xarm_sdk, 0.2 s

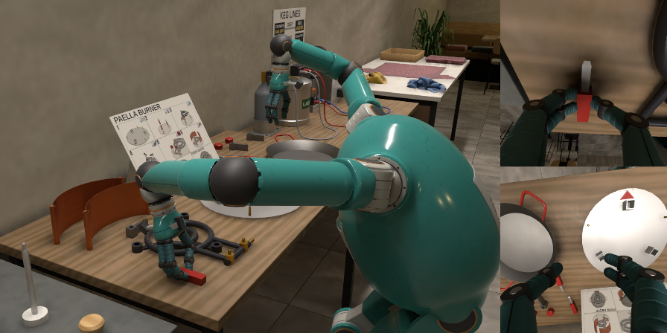R 383 -359 233, 0 1 -100, 30 95 1, 60, tips 0 -40 146, 12 38 147, -12 38 147. L 486 304 21, -32 9 -94, -25 -97 0, 15, tips 0 17 145, 12 -15 146, -12 -15 146. Base. Camera 121 1247 650, 20 -92 -34, -97 -22 1
right.set_servo_cartesian([383.2, -358.8, 233.3, 179.6, -0.4, 162.5])
right.set_gripper_position(408)
right.move_thumb(0.0, -39.6, 145.6)
right.move_index(11.5, 37.9, 146.8)
right.move_middle(-11.5, 37.9, 146.8)
left.set_servo_cartesian([485.6, 303.9, 20.8, -179.9, 19.5, -14.7])
left.set_gripper_position(101)
left.move_thumb(0.0, 17.0, 144.6)
left.move_index(11.5, -15.0, 146.3)
left.move_middle(-11.5, -15.2, 145.9)
base.move(0.0, 0.0, 0.0)

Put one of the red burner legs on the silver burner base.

right.set_servo_cartesian([383.5, -358.8, 233.2, 179.6, -0.4, 162.5])
right.set_gripper_position(409)
right.move_thumb(0.0, -39.7, 145.4)
right.move_index(11.5, 38.3, 146.9)
right.move_middle(-11.5, 38.3, 146.9)
left.set_servo_cartesian([484.9, 303.3, 19.4, -180.2, 19.7, -14.8])
left.set_gripper_position(0)
left.move_thumb(0.0, -12.3, 128.1)
left.move_index(11.5, 8.6, 134.7)
left.move_middle(-11.5, 7.4, 135.1)
base.move(0.2, 0.1, 0.0)
